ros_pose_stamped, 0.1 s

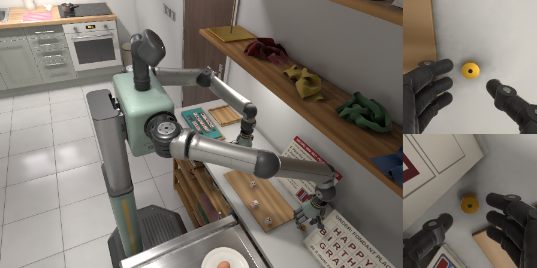R 591 -582 79, 1 1 -100, -92 40 -1, 39, tips 0 -30 145, 23 27 146, 0 27 146, -23 27 147. L 541 -113 80, -1 0 -100, 3 100 0, 39, tips 0 29 145, 23 -28 146, 0 -28 146, -23 -28 146. Base. Camera -155 -901 1104, 37 66 -66, 90 -43 6
right_pose: {position: {x: 0.5907, y: -0.5816, z: 0.0787}, orientation: {x: -0.548, y: 0.837, z: 0.001, w: 0.007}}
right_gripper: {position: 0.0393}
right_thumb: {thumb_x: 0.0000, thumb_y: -0.0295, thumb_z: 0.1447}
right_index: {index_x: 0.0230, index_y: 0.0273, index_z: 0.1464}
right_middle: {middle_x: 0.0000, middle_y: 0.0274, middle_z: 0.1465}
right_ring: {ring_x: -0.0230, ring_y: 0.0273, ring_z: 0.1465}
left_pose: {position: {x: 0.5412, y: -0.1132, z: 0.0804}, orientation: {x: -0.013, y: -1.000, z: -0.001, w: 0.003}}
left_gripper: {position: 0.0394}
left_thumb: {thumb_x: 0.0000, thumb_y: 0.0290, thumb_z: 0.1448}
left_index: {index_x: 0.0230, index_y: -0.0279, index_z: 0.1464}
left_middle: {middle_x: 0.0000, middle_y: -0.0280, middle_z: 0.1461}
left_ring: {ring_x: -0.0230, ring_y: -0.0281, ring_z: 0.1462}
base: {forward: 0.0000, left: 0.0000, turn_left: 0.000}

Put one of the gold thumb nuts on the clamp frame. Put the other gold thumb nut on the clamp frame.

right_pose: {position: {x: 0.5906, y: -0.5827, z: 0.0641}, orientation: {x: -0.566, y: 0.824, z: -0.003, w: 0.004}}
right_gripper: {position: 0.0336}
right_thumb: {thumb_x: 0.0000, thumb_y: -0.0275, thumb_z: 0.1447}
right_index: {index_x: 0.0230, index_y: 0.0263, index_z: 0.1464}
right_middle: {middle_x: 0.0000, middle_y: 0.0265, middle_z: 0.1465}
right_ring: {ring_x: -0.0230, ring_y: 0.0263, ring_z: 0.1465}
left_pose: {position: {x: 0.5397, y: -0.1118, z: 0.0654}, orientation: {x: -0.021, y: -1.000, z: -0.001, w: 0.004}}
left_gripper: {position: 0.0351}
left_thumb: {thumb_x: 0.0000, thumb_y: 0.0280, thumb_z: 0.1448}
left_index: {index_x: 0.0230, index_y: -0.0259, index_z: 0.1464}
left_middle: {middle_x: 0.0000, middle_y: -0.0270, middle_z: 0.1461}
left_ring: {ring_x: -0.0230, ring_y: -0.0271, ring_z: 0.1462}
